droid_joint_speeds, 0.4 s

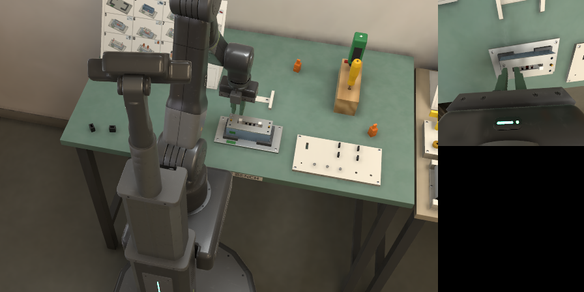R joints 7 26 119 -2 35 -2, 364 -104 100, 0 -2 -100, -6 -100 2, 14. Torso joints 509. Base. Camera -758 -253 1432, 59 11 -80, 20 -98 2

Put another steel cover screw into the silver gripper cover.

[0.82, 0.03, -0.14, 0.03, 0.11, -0.19, 0.79, 0.000, 0.000, 0.000, 0.000]
